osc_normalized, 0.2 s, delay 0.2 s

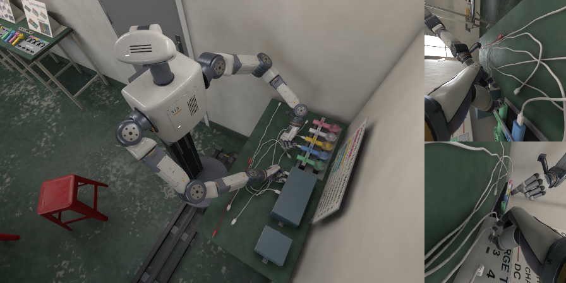R 547 197 50, 78 24 -58, -28 96 2, 2, tips 16 35 124, 16 59 125, 6 45 62, -10 43 56, -22 41 51. L 478 359 79, 56 -22 -80, 37 93 0, 19, tips 15 -21 125, 15 -67 126, 6 -44 74, -10 -40 66, -21 -39 60. Base. Camera 647 -280 1214, -41 30 -86, 73 68 -11

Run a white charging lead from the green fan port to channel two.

[0.000, 0.000, 0.000, 0.000, 0.000, 0.000, 1.00, 0.000, 0.000, 0.000, 0.000, 0.000, 0.000, 0.000, 0.000, 0.000, 0.000, 0.000, 0.000, 0.000, 0.000, 0.000, 0.002, 0.003, -0.030, -0.034, -0.109, -0.011, 0.81, -0.002, -0.032, 0.002, -0.005, -0.001, 0.002, 0.000, 0.000, 0.000, 0.000, 0.000, 0.000, -0.001, 0.000, -0.007, 0.000, 0.000, 0.000]
